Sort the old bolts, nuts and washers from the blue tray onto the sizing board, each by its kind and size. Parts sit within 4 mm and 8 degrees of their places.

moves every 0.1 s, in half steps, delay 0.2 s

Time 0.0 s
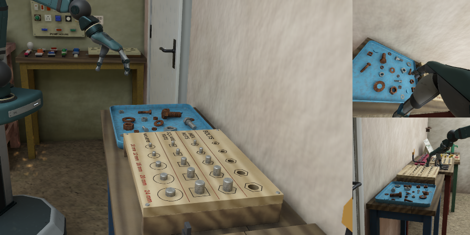C519 R445562572500600500597500474096t515488623i521606624m504606625e332493598

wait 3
R500502500e503492499
Re503484499
Re504480498
Re506480499
Re506478499
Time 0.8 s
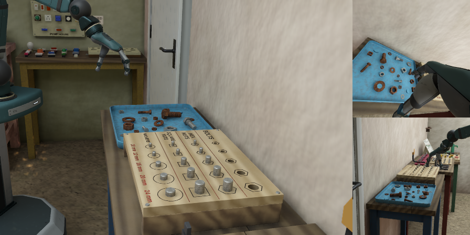C519 R445562572500600500597500474096t515488623i521606624m504606625e332491598

Re507474497
Re508470498
Re509466497
Re512464496
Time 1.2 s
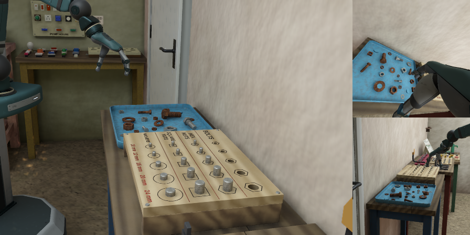C519 R445562572500600500597500474096t515488623i521606624m504606625e333487598

Re514462497
R500502500e515462496
Re515462496
Re515462496
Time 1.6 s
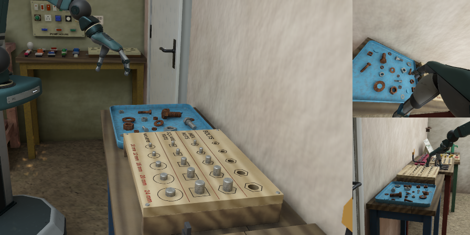C519 R445562572500600500597500474096t515488623i521606624m504606625e336479597

Re518462495
Re518462495
Re519462493
Re521462495
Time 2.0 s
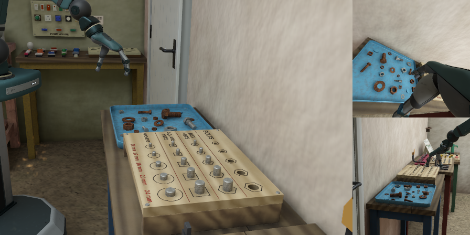C519 R445562572500600500597500474096t515488623i521606624m504606625e339471596

Re521462495
Re522464493
Re522464493
Re523466494
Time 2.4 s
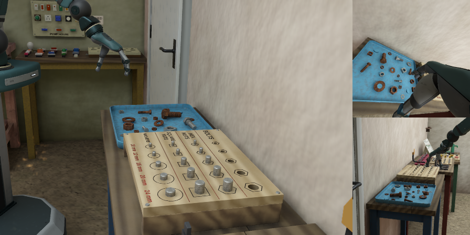C519 R445562572500600500597500474096t515488623i521606624m504606625e344463595

Re523466494
Re524466492
R500498500e524468492
Re523470494
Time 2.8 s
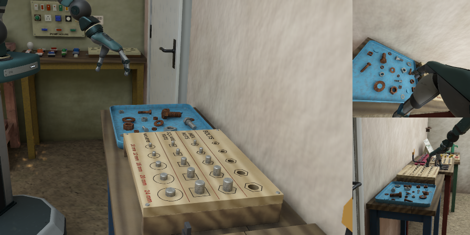C519 R445562572500600500597500474096t515488623i521606624m504606625e349455594

Re521476495
Re515482496
Re511486498
hold
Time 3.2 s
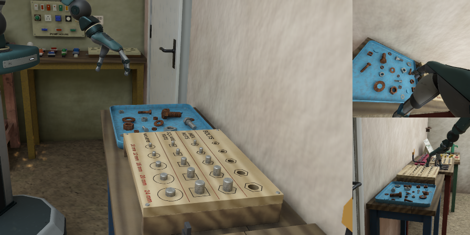C519 R445562572500600500597500474096t515488623i521606624m504606625e354449592

Re506492499
hold
hold
hold
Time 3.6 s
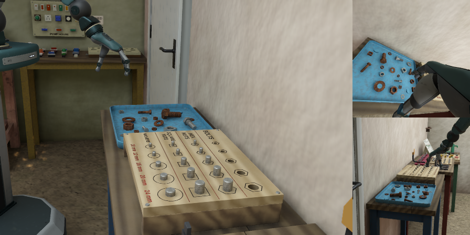C519 R445562572500600500597500474096t515488623i521606624m504606625e356447592

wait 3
Re506494499
Re509490497
Re512488496
Re515488496
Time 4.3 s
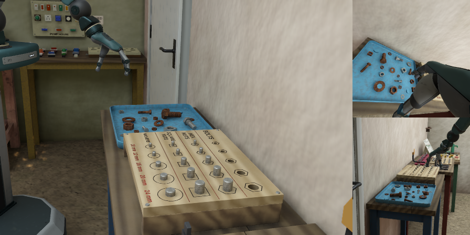C519 R445562572500600500597500474096t515488623i521606624m504606625e356446592

Re515486496
Re518484495
R500502500e522482493
Re524480492
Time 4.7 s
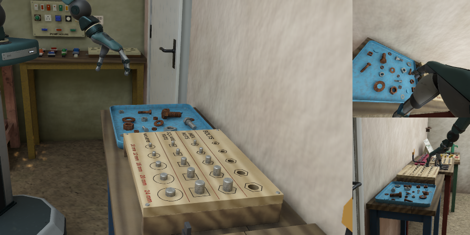C519 R445562572500600500597500474096t515488623i521606624m504606625e359444591

Re526480494
Re527480492
Re530478491
Re530478491
